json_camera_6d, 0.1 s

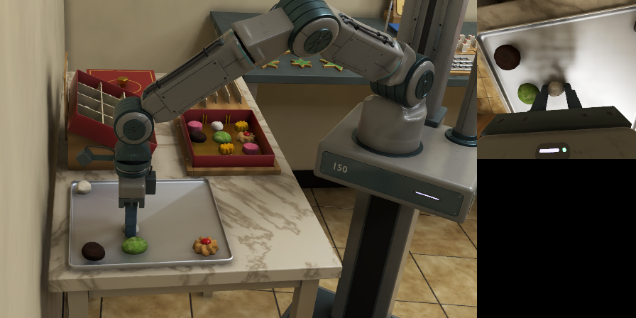R -210 127 1312, -10 88 47, -14 -48 86, 33. Base. Camera 755, 10 -88 -47
{"arm": {"position": [-0.210, 0.127, 1.312], "rotation": [-0.985, -0.017, -0.171, -0.141, -0.482, 0.864], "gripper": 0.033}, "base": [0.000, 0.000, 0.000]}

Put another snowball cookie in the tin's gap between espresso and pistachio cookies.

{"arm": {"position": [-0.208, 0.115, 1.306], "rotation": [-0.985, -0.017, -0.172, -0.143, -0.482, 0.864], "gripper": 0.031}, "base": [0.000, 0.000, 0.000]}
